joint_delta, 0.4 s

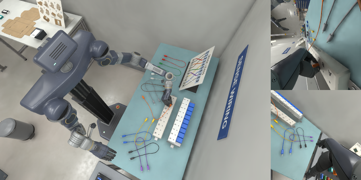R joints 99 14 -68 142 31 -109 -7, 322 -281 234, 0 0 -100, 100 0 0, 96, tips 15 -12 123, 21 106 124, 4 106 125, -13 107 122, -28 104 102. L joints 53 49 -78 50 113 -65 -160, 576 228 53, 70 -32 -64, 44 90 2, 0, tips 16 -38 123, 16 -61 126, 7 -45 62, -10 -43 56, -22 -41 51. Torso joints 737. Base. Camera 623 -216 1222, -28 35 -89, 90 43 -12

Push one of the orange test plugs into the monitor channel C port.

R502499500501500499499500 L501500500500499501500508t500507500i499494499m500500502r500501502l500500502 B500500500
